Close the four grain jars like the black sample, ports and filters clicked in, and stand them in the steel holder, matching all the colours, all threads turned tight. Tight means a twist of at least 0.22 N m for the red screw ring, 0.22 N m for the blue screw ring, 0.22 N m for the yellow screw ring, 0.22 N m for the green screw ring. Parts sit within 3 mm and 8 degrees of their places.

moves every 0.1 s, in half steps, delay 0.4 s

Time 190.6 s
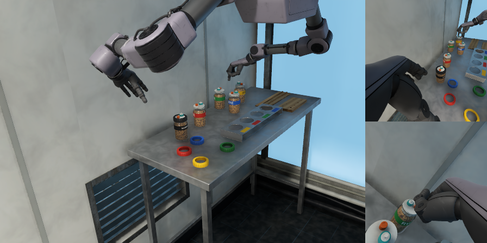C523 R561624688474596509418473550000t532556586i521555627m505544584r489542581l472542579e647565614 L458589532549587508516500401096t515512623i526395624m505394625r484394622l460398603e486531442

R508500520
R516502540
R522510559
R529518574
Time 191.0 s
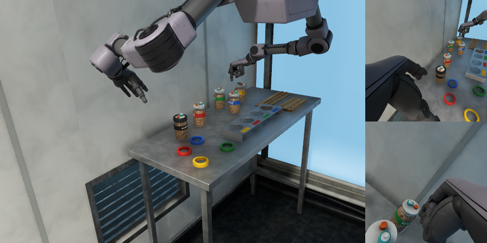C523 R561624689474596509418473550000t522545581i521549625m505543575r489539568l473537561e647565614 L458589532549587508516500401096t515512623i526395624m505394625r484394622l460398603e486531442

R534522586
R536520585
R532518575
R522516553
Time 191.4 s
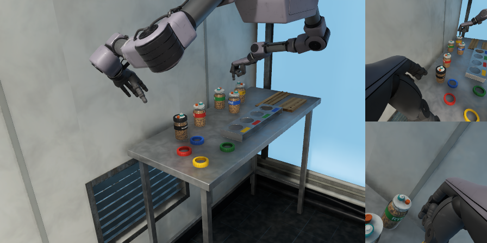C523 R566626700474596509418473550000t521545581i520547624m505543574r489540566l473537559e645562623 L458589532549587508516500401096t515512623i526395624m505394625r484394622l460398603e486531442

R516514537
R509508522
R507504510
R501502504
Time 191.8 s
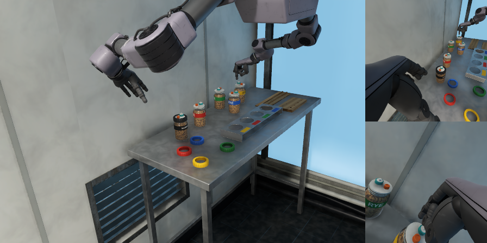C523 R572630715473596508418473550000t521545581i520547624m505543574r489540566l473537559e638559634 L458589532549587508516500401096t515512623i526395624m505394625r484394622l460398603e486531442

hold
hold
hold
hold
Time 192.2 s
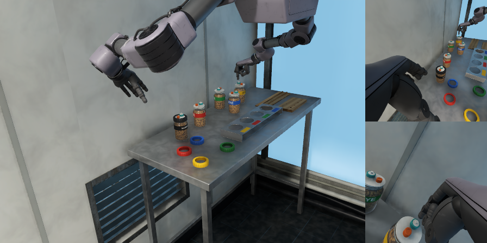C523 R573631718474596509418473550000t521545581i520547624m505543574r489540566l473537559e636558636 L458589532549587508516500401096t515512623i526395624m505394625r484394622l460398603e486531442

hold
R501500501
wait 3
R503504500
R506512497
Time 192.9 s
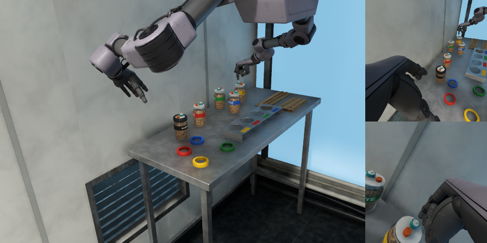C523 R573631718474596509418473550000t521545581i520547624m505543574r489540566l473537559e635558636 L458589532549587508516500401096t515512623i526395624m505394625r484394622l460398603e486531442

R507516493
R506514492
R506512495
R506514495
R506518492
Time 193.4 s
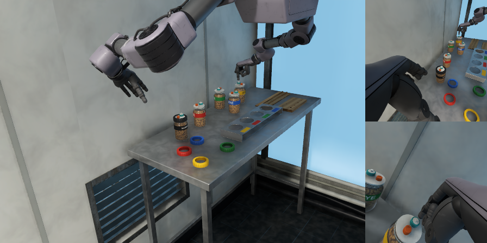C523 R574633718474596509418473550000t521545581i520547624m505543574r489540566l473537559e635558636 L458589532549587508516500401096t515512623i526395624m505394625r484394622l460398603e486531442

R507522488
R509526486
R510530485
R510532482i500499500
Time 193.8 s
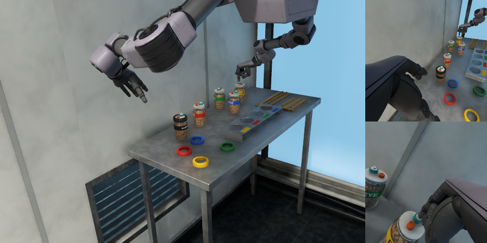C523 R575634718473596509418472550000t521545581i520548625m505543574r489540566l473537559e635558635 L458589533549587508516500401096t515512623i526395624m505394625r484394622l460398603e486531442

R510532482
Ri500497499
hold
Ri500495498
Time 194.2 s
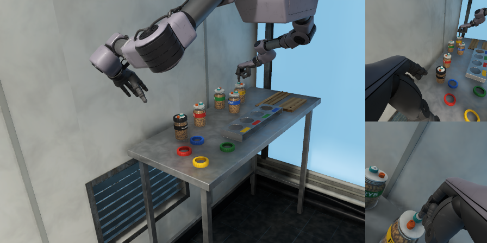C523 R575634718472596510418471550000t521545581i521548625m505543574r489540566l473537559e636558635 L458589533549587508516500401096t515512623i526395624m505394625r484394622l460398603e486531442

R500504494499500499500
R499506499497500497500
R496502504
R493488507500500497500i500499499
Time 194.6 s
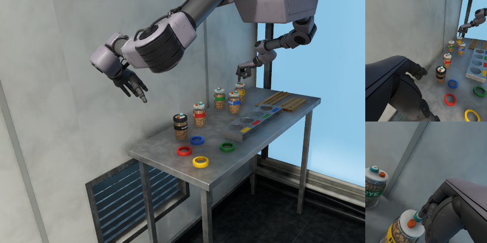C523 R575634717472596510418471550000t521545581i521549625m505543574r489540566l473537559e636558635 L458589533549587508516500401096t515512623i526395624m505394625r484394622l460398603e486531442

R494474505i500499500
R497464503
R503474494i500501500
R509496483i500503501
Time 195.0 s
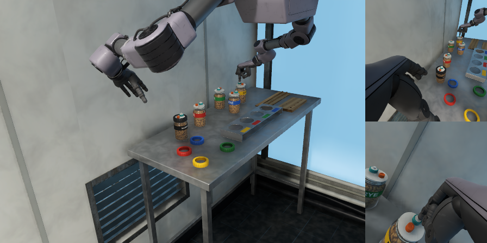C523 R575633718474596509418473550000t521544580i520544623m505543574r489540566l473537559e635558636 L458589532549587508516500401096t515512623i526395624m505394625r484394622l460398603e486531442

R512516481
R512522483i500502501
R506518489
R503512494
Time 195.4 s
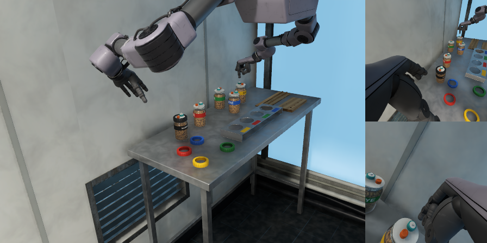C523 R575629717474596509418473550000t521544580i520545623m505543574r489540566l473537559e640557635 L458589532549587508516500401096t515512623i526395624m505394625r484394622l460398603e486531442

hold
hold
hold
R503500497
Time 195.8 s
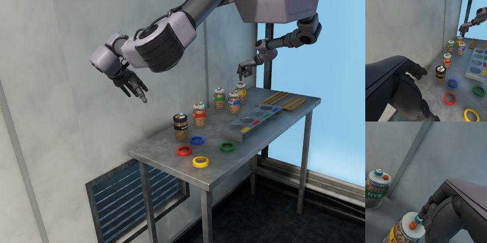C523 R577632714474596509418473550000t521544580i520547624m505543574r489540566l473537559e641558633 L458589532549587508516500401096t515512623i526395624m505394625r484394622l460398603e486531442

R504500496
R506500497
R504500499
hold
R501500499
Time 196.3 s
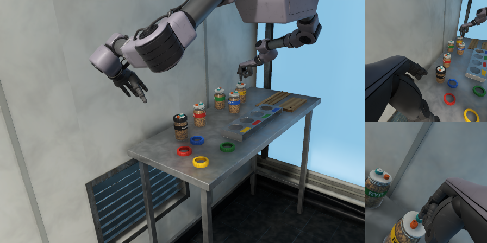C523 R577632714474596509418473550000t521544580i520547624m505543574r489540566l473537559e641557633 L458589532549587508516500401096t515512623i526395624m505394625r484394622l460398603e486531442

hold
hold
R500502500
R503510497
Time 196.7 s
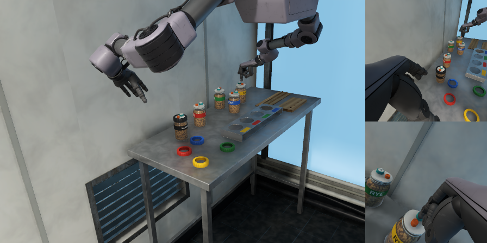C523 R578632714474596509418473550000t521544580i520547624m505543574r489540566l473537559e642557633 L458589532549587508516500401096t515512623i526395624m505394625r484394622l460398603e486531442

R506518492
R507518490
R506514492
R506512495
R506518492
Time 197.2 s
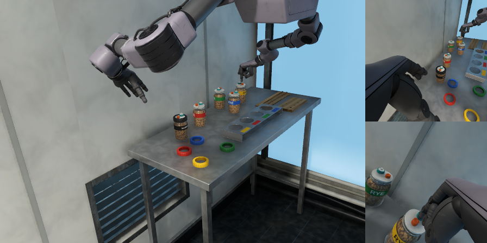C523 R578634713474596509418473550000t521544580i520547624m505543574r489540566l473537559e642558632 L458589532549587508516500401096t515512623i526395624m505394625r484394622l460398603e486531442

R507522490
R509526486
R510530485
R510534482
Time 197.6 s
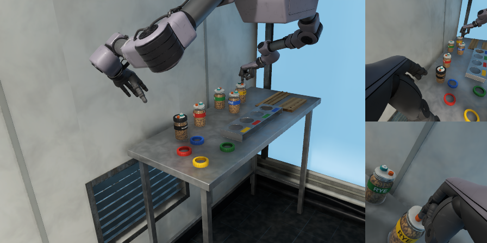C523 R579635712473596509418472550000t521544580i520547625m505543574r489540566l473537559e642558632 L458589533549587508516500401096t515512623i526395624m505394625r484394622l460398603e486531442

R509536483
Ri500496499
hold
R509534483
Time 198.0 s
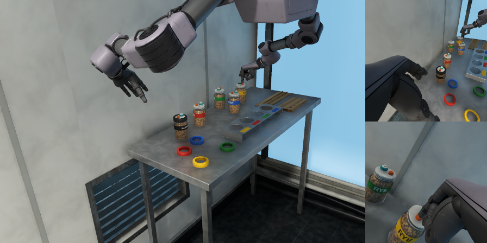C523 R579636712472596510418471550000t521544580i521550625m505543574r489540566l473537559e643557632 L458589533549587508516500401096t515512623i526395624m505394625r484394622l460398603e486531442

R509534483i500494498
hold
R512540481
R515542478i499494498
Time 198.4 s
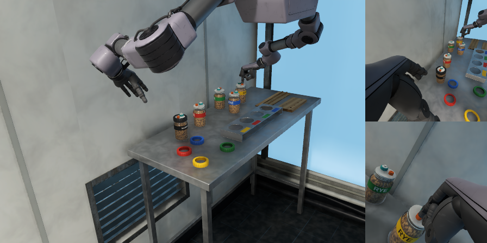C523 R580636712472595510418470550000t521544580i521550625m505543574r489540566l473537559e643557632 L458589533549587508516500401096t515512623i526395624m505394625r484394622l460398603e486531442

R515546478i499493497
R515546481
R512548481
Ri499492497
R511550479i499491497
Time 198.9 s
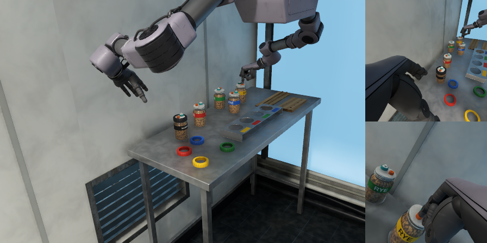C523 R580636712471595511418470549000t521544580i521551626m505543574r489540566l473537559e643557632 L458589533549587508516500401096t515512623i526395624m505394625r484394622l460398603e486531442

R511552476
Ri499490496
R511550473i499488495
Ri499487495
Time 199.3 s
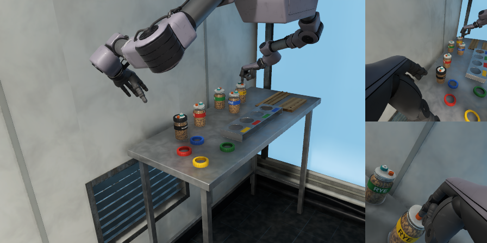C523 R580636712471595510419469549000t521544580i521551626m505543574r489540566l473537559e643557632 L458589533549587508516500401096t515512623i526395624m505394625r484394622l460398603e486531442

R515552472
R514552474
R513550476i499486494
Ri499485494
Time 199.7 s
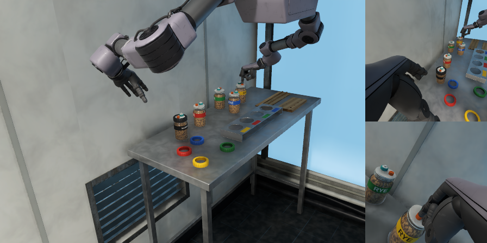C523 R580636712471595511419469549000t521544580i521551626m505543574r489540566l473537559e643557632 L458589534549587508516500401096t515512623i526395624m505394625r484394622l460398603e486531442

hold
hold
R508536485i499485493
R503520492
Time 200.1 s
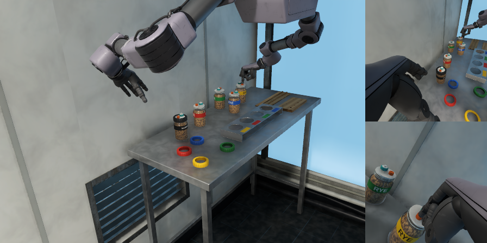C523 R580636712471595511419469549000t521544580i521550625m505543574r489540566l473537559e643557632 L458589533549587508516500401096t515512623i526395624m505394625r484394622l460398603e486531442

R499504499
R496490501i499488494
R480486497i500494496
R461486490500496500500i500503502
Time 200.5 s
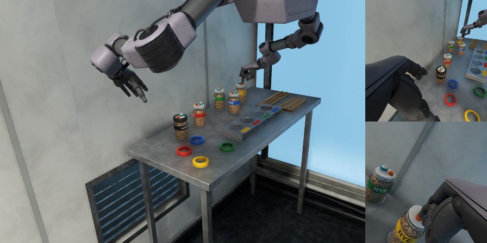C523 R579635712472595510418470550000t521544580i520545624m505543574r489540566l473537559e642558632 L458589533549587508516500401096t515512623i526395624m505394625r484394622l460398603e486531442

R440494477500492500500i500506503
R420498468500488500500i501508504
R404498462500484500500i500505502
R402500460500484500500
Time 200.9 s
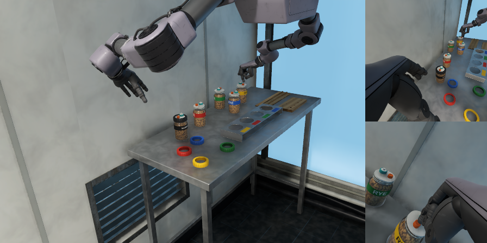C523 R575633711473596508417473549000t521544580i519536619m505543574r489540566l473537559e641559631 L458589532549587507516500401096t515512623i526395624m505394625r484394622l460398603e485531442

R409498462500486500500
R426500468500490500500
R446500477500492500500
R467502485
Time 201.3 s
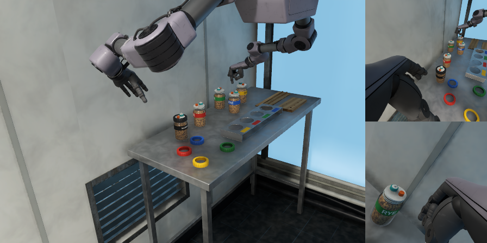C523 R557633704473596506413473540000t521544580i520544623m505543574r489540566l473537559e631565628 L458589532549587507516500401096t515512623i526395624m505394625r484394622l460398603e486531442

R485502492500498500500
R493504496
R499502499
hold
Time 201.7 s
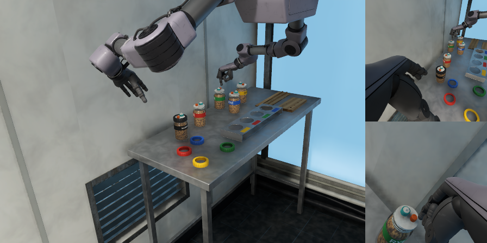C523 R545632699473596504410473535000t521544580i520544623m505543574r489540566l473537559e622569625 L458589532549587507516500401096t515512623i526395624m505394625r484394622l460398603e486531442

hold
hold
hold
R500502503
R501502504
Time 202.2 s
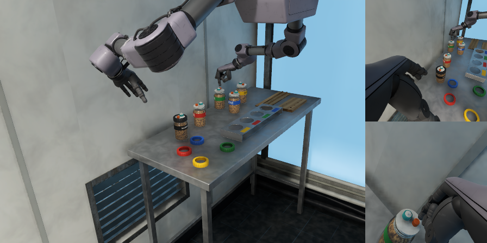C523 R544633698473596504410473535000t521544580i520544623m505543574r489540566l473537559e621569625 L458589532549587508516500401096t515512623i526395624m505394625r484394622l460398603e486531442

hold
hold
R499500501
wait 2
R501500499
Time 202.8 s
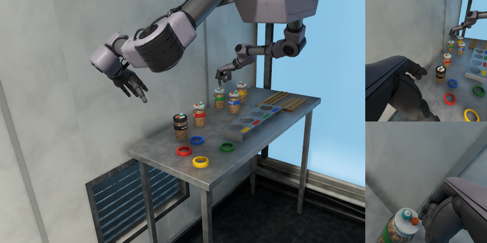C523 R544633699473596504410473535000t521544580i520544623m505543574r489540566l473537559e621569625 L458589532549587508516500401096t515512623i526395624m505394625r484394622l460398603e486531442

R504508496
R507516493
R507518490
R507516493
R506514495
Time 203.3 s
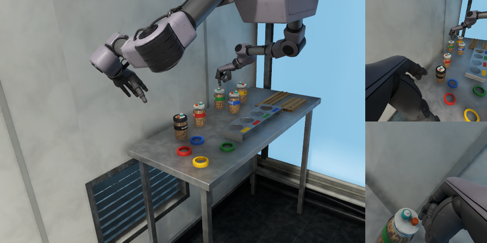C523 R544633699473596504410473535000t521544580i520544623m505543574r489540566l473537559e621569625 L458589532549587508516500401096t515512623i526395624m505394625r484394622l460398603e486531442

R509518492
R509524489i500501501
R510528488
R512532486i500501501
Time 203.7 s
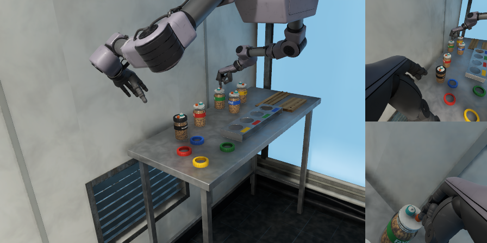C523 R545635698472596504411472535000t521544580i520544623m505543574r489540566l473537559e622569624 L458589533549587508516500401096t515512623i526395624m505394625r484394622l460398603e486531442

R513536485i500504501
R513540482i500504501
R512544481i500504501
R513546479i500504501
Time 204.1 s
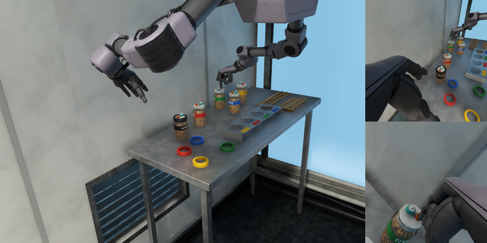C523 R545635697471596505411471535000t521544580i520544624m505543574r489540566l473537559e623569624 L458589533549587508516500401096t515512623i526395624m505394625r484394622l460398603e486531442

R515548478
hold
Ri500504502
hold
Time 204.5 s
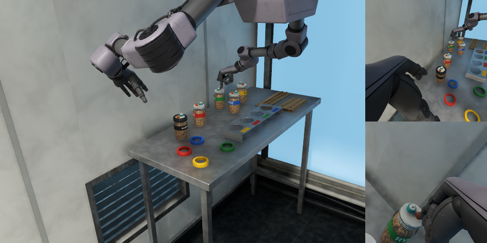C523 R546636697470595505411470535000t521544580i520546624m505543574r489540566l473537559e624569624 L458589533549587508516500401096t515512623i526395624m505394625r484394622l460398603e486531442

hold
R502536487i500501500
R496522496
R490504501i500498499
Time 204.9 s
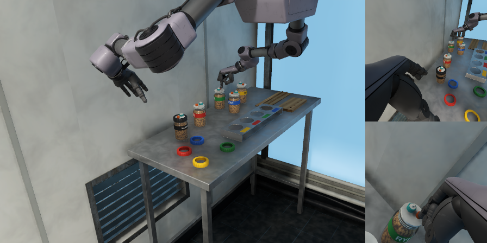C523 R546636697470595505411470535000t521544580i520548625m505543574r489540566l473537559e624569623 L458589533549587508516500401096t515512623i526395624m505394625r484394622l460398603e486531442

R489488502i500501501
R484472498
R482462492i500498500
R484470480i500499500
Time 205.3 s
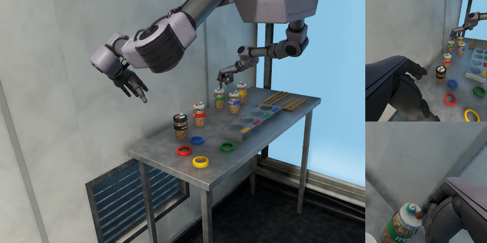C523 R546635697471596504411471535000t521544580i520547624m505543574r489540566l473537559e623569624 L458589533549587508516500401096t515512623i526395624m505394625r484394622l460398603e486531442

R482478475i500499500
R488498484
R496516493
R501518499
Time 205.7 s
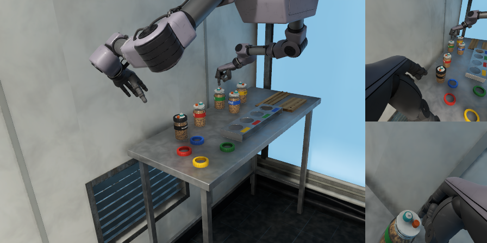C523 R543630696473596504410473535000t521544580i520548625m505543574r489540566l473537559e623570623 L458589532549587508516500401096t515512623i526395624m505394625r484394622l460398603e486531442

R500510500
hold
hold
hold
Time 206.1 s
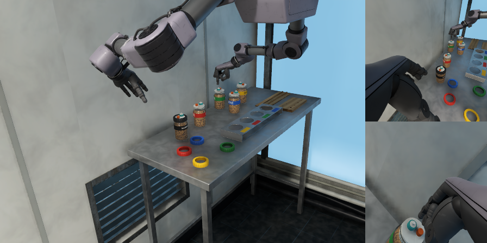C523 R541630693473596504410473535000t521544580i520547624m505543574r489540566l473537559e622571621 L458589532549587508516500401096t515512623i526395624m505394625r484394622l460398603e486531442

R503506500
R504514496
R507518493
R506516492
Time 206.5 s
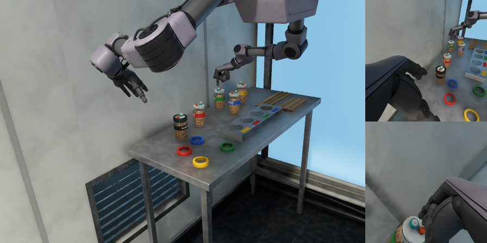C523 R541631693473596504410473535000t521544580i520547624m505543574r489540566l473537559e622571621 L458589532549587508516500401096t515512623i526395624m505394625r484394622l460398603e486531442

R506514495
R506514495
R509518492
R510522490
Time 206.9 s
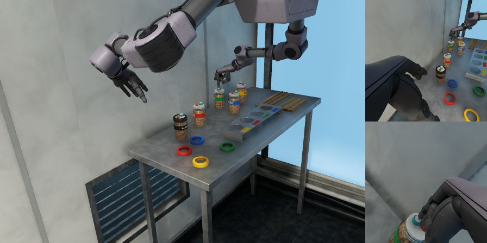C523 R542634692472596504410473535000t521544580i520547624m505543574r489540566l473537559e622571620 L458589532549587508516500401096t515512623i526395624m505394625r484394622l460398603e486531442

R510526488
R512530486
R512532486
hold
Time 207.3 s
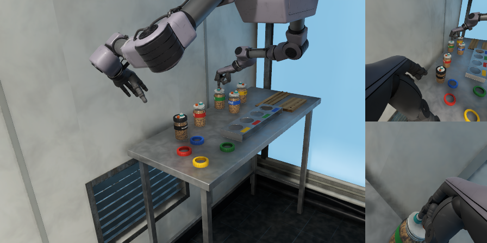C523 R542634692472596505411472535000t521544580i520547625m505543574r489540566l473537559e623571620 L458589533549587508516500401096t515512623i526395624m505394625r484394622l460398603e486531442

hold
R500506497
R499506499i500499500
R494496503i500498499
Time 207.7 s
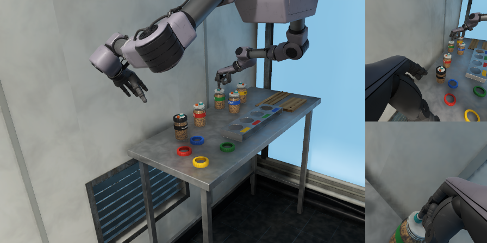C523 R542634692471596505411471535000t521544580i520548625m505543574r489540566l473537559e623571619 L458589533549587508516500401096t515512623i526395624m505394625r484394622l460398603e486531442

R494482505
R499470501
R509466492
R532482467i500501501
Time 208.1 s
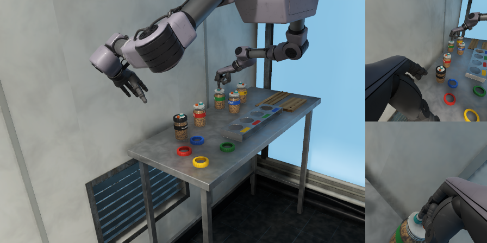C523 R542634692472596504410473535000t521544580i520547624m505543574r489540566l473537559e622571620 L458589532549587508516500401096t515512623i526395624m505394625r484394622l460398603e486531442

R551500446
R560514435
R556520440
R544520453
